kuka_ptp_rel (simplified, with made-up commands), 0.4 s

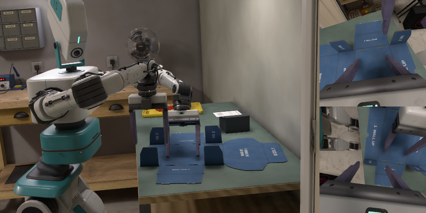R joints 112 43 -95 114 109 -93 -20, 390 -163 102, 0 0 -100, 100 0 0, 100. L joints 93 18 -97 84 110 -53 -30, 494 -95 24, 1 -57 -82, -100 -1 0, 100. Torso joints 277. Base. Camera 625 -1552 548, -14 96 -23, 99 12 -7

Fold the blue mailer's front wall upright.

R: PTP_REL {A1 -1.63, A2 0.24, A3 -1.61, A4 0.99, A5 -2.17, A6 2.16, A7 0.22}
L: PTP_REL {A1 -1.27, A2 -0.15, A3 -0.53, A4 -0.08, A5 -0.93, A6 1.01, A7 -0.19}
